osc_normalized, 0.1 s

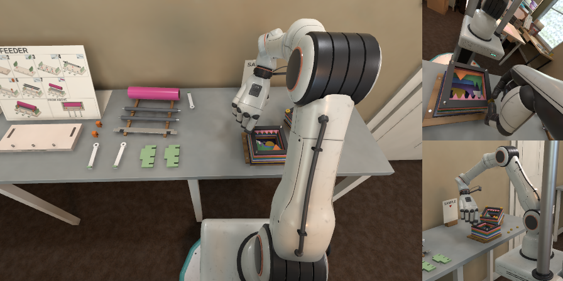R 517 -2 860, 0 -1 -100, -88 48 0, 2, tips 24 51 154, 26 84 156, 9 63 94, -14 59 84, -31 58 75. Base. Head 0 54. Camera 14 156 1473, 58 0 -81, 0 -100 0

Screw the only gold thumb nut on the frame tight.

[-0.002, 0.002, 0.000, 0.004, 0.003, 0.257, 0.92, 0.000, 0.000, 0.000, 0.000, 0.000, 0.000, 0.000, -0.003, 0.009, 0.001, -0.002, 0.006, -0.001, 0.000, 0.006, 0.000, 0.000, 0.000, 0.000, 0.000]
